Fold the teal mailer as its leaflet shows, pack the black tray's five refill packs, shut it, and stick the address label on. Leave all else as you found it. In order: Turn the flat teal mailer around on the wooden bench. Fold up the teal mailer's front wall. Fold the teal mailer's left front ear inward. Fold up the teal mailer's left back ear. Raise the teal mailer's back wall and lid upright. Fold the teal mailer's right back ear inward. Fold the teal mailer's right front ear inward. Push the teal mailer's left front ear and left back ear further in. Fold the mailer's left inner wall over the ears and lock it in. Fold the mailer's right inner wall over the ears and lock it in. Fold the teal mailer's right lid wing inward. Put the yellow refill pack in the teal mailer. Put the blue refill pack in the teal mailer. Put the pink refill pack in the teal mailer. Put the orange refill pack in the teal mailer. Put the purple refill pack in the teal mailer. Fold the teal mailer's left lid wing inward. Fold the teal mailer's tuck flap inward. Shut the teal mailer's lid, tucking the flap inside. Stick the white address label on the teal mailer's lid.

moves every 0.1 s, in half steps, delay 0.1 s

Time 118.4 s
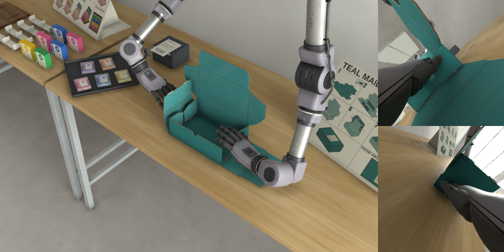C543 R469767578505600496579494439028t555604574i530643597m505652604r480644598l456622585e491681642 L534777514459580544539559430029t555396575i530358598m505346602r480355598l456378585e586690510

Li498513513l502505504
Li498513513l502504503
Lt498499500
Rm500505493 Ll501502503
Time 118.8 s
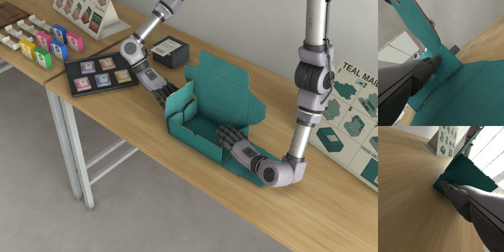C543 R469767578505600496579494439028t555604574i530643597m505652604r480644598l456622585e491681642 L534778514459580544540559430030t555396575i530356596m505346602r480355598l456380585e586690509

Rm500500499 Li498515515l501501503
Rt511492504i499495505m500498502 Lt499499499l501502503
Rt523467521i498487514m500487511r501495506l500499502 Lt497499499l502504505
Rt514438539i497472523m500475516r502485514l501494507 Li498516516l502504505
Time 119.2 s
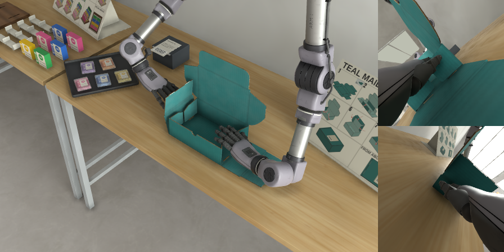C543 R469767578506600496579493439039t573585587i529635607m505642612r480641602l456622586e491681642 L534778514459580544540559430030t556396574i530356595m505346602r480355598l456378584e586690510

Rt479416544i497470520m500467516r502477517l503487513 Lt498500500l502504505
Rt442416529i498480512m500470510r502477514l503485513 Lt497499501i497517517l502504506
Rt451445511i499490504m500481504r502485508l502490508 Lt499500501l502504506
Rt468472498m500491501r501485505 Lt497499501l502504506
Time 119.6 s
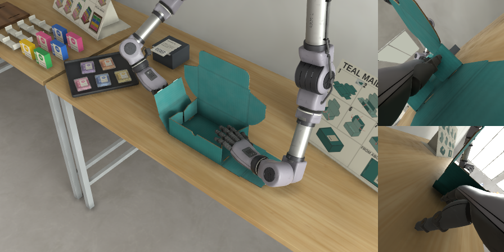C543 R469767578506600496579493439096t524494625i526605625m505607625r483614620l459606600e491681642 L534777514458580544540559430030t556396574i530355595m505346602r480355598l456377584e586690510

Rt487491497m500496500r501490503l501496502 Ll502505506
Rl501496502 Lt497499500l502505507
Rr500499500 Lt499500500l502506507
Rl500500501 Li497518517l502506508
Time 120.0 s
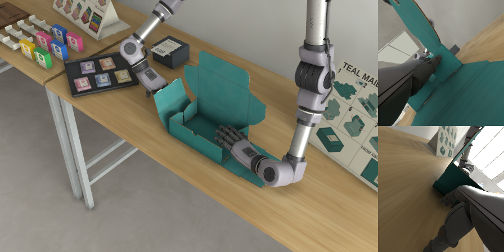C543 R469767578506600496579493439096t515488623i526601626m505605625r484606622l460603602e491681642 L534777514458580543539559429030t556396575i530356596m505346602r480355598l455376583e587690510

Rm500501500 Lt497499500l502506507
Rl500499501 Li497518516l502506507
Ll502506507
Rm500501500 Ll502507508
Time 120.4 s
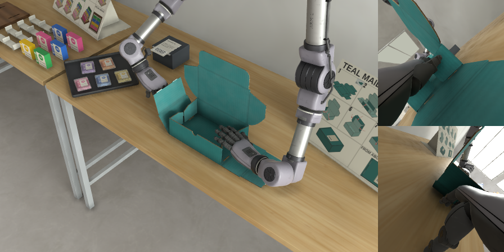C543 R469767578506600496579493439096t515488623i526601626m505605625r484606622l460602603e491681642 L534777514458580543539559429029t556396574i530359599m505346602r480355598l455377584e587690510

Rm500502500 Ll502507508
Ll502508509
Li498514513l503508509
Li498514513l503508509
Ll503508509
Li498514513
Lt497498500l503508509
Li498513513l503508509
Li498513513l503508509
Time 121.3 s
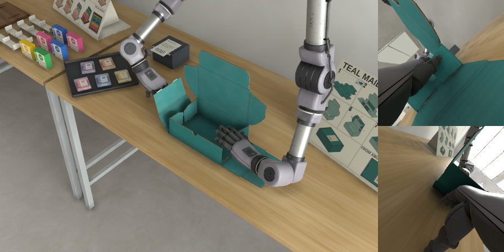C543 R469767578506600496579493439096t515488623i526601626m505607625r484606622l460602603e491681642 L534777514458580543539559429029t555396574i530358598m505346602r480355598l456377585e587690510

Lt493497500i498514514l503508509
Lt497499500l503508509
Lt496499500l503508509
Lt498500500l503508509
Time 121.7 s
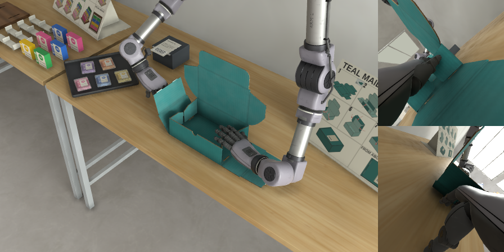C543 R469767578506600496579493439096t515488623i526601626m505607625r484606622l460602603e491681642 L534777514457580543539559429030t555396574i530356596m505346602r480355598l456377585e587690510

Rt500506502i500501500m500499500r500498500 Ll503508508
R504498505498500497500t500510502i500498500m500495500r500495500l501497502 Lt496499500l503508508
R505494504495500494500t500513501i499495500m500492500r501492500l501494503 Lt499500500l503508508
R508490504494502492500t500512500i499492500m500490500r501491500l502493504 Ll503508508
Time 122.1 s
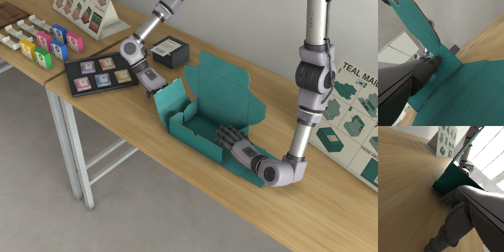C543 R469766578508599494579490439087t515498625i525598626m505601626r484601622l461599605e491681642 L534777514458580543539559429030t556396574i530356596m505346602r480355598l456379586e587690510

R510488503493502490500t500510500i499491500m500490500r501490500l502492503 Lt500500501l502506507
R512488503491502487500t500509500i499490500m500490500r501490500l502492503 Lt501500501i497516516l502506507
R511488502489502485500t500510500i499490500m500490500r501489500l502492502 Lt499500500i497516516l502506507
R511488502491502487500i499491500m500490500r501489500l501493500 Lt496499500l502507508
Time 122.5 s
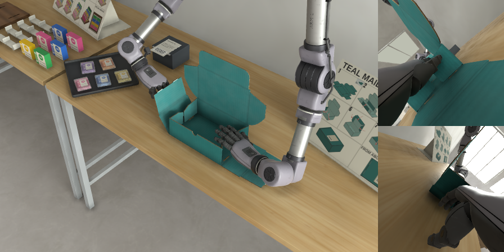C543 R471763577515598488577480439064t515509625i524587626m505589626r485589622l464587610e490681642 L534777514458580543539559429031t556396575i530356596m505346602r480355598l456378585e587690510

R511488502491502487500i499491500m500490500r501489500l501493499 Lt497499500i497518517l502507508
R512488503491502487500t500503500i500497500m500495500r500495500l501494499 Ll503508508
R511488502491502487500i500496500m500495500r500495500l500499499 L512532513t497499500i497517516l502507508
R511488502489502488500t500503500i500496500m500496500l500498500 Lt498499500i497516515l502507508
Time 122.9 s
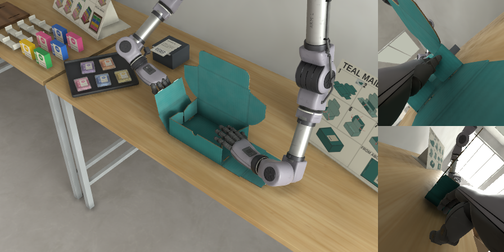C543 R473760576524595480573468440048t515515625i523579626m505579626r486578622l465578610e490681642 L534777514458580543539559429029t556396575i530357598m505346602r480355598l456379586e587690510

R511488502489502488500t500503499i500496499m500498499 Ll502507507
R512490503492502489500t500512498i499492498m500496499 Ll503508509
R510490503492502489500t500501500i500500499m500500499l500499500 Lt498499500i498515514l502507508
R510492503494500492500m500501501 Lt499500500i498515514l502507507
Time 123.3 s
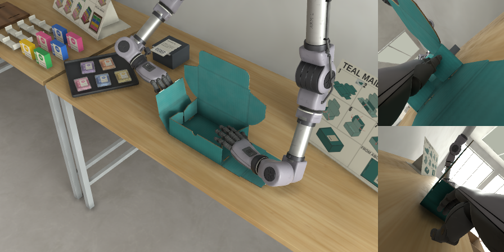C543 R475758576532591473569458441034t515523623i523572625m505573625r487575622l466576610e490681642 L534777514458580543539559429029t556396575i530357598m505346602r480355598l456378585e587690510

R508494501495500494500i500503501m500502501 Li498515514l502507508
R518490491495500494500i500501501m500502501 Ll502507508
R533486481496500495500m500501500 Lt498499500i498514513l502507507
R542484472498500497500 Lt499499499i498514513l502507508
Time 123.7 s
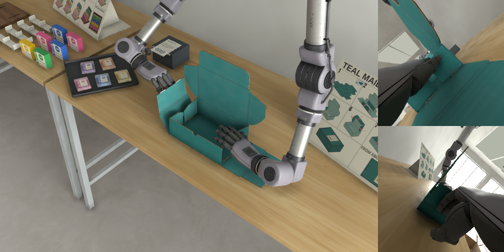C543 R479755573537587468566451443041t515519624i523575626m505575626r487575622l466576609e492682641 L534777514457580543539559429029t556396574i530358598m505346602r480355598l456378585e587690510

R545486470498500497500 Li498514513l503508508
R544490468 Li498514513l503508508
R545496467 Lt498500500i498514513l503508508
R545500467m500502500 Li498514514l503508508
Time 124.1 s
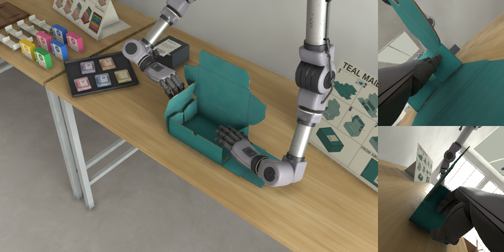C543 R488752565538587467566450444040t515519624i523574625m505575625r487575622l466576609e499683638 L534777514458580543539559429029t556396573i530358598m505346602r480355598l456379586e587690510

R545506467 Li498513513l502506507
R544510468503500500500i500505501 Lt501501501i498514514l502506507
R543514471506500505500i501508501m500503501 Li498515514l502506507
R530514483510500510500i501508501 Li498515514l502507508
